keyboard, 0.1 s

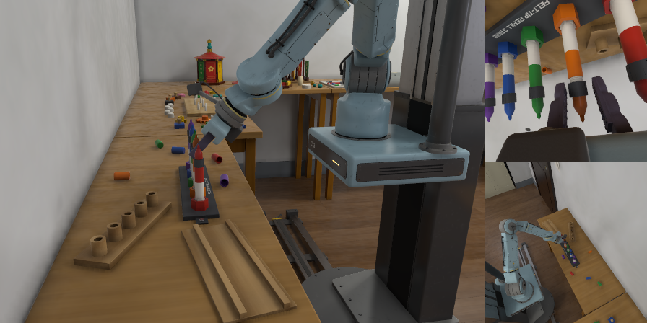R -93 244 862, -66 75 8, -12 0 -99, 31. Base. Camera 361, 0 30 95, 100 0 0

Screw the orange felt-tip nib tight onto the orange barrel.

> q2 l2
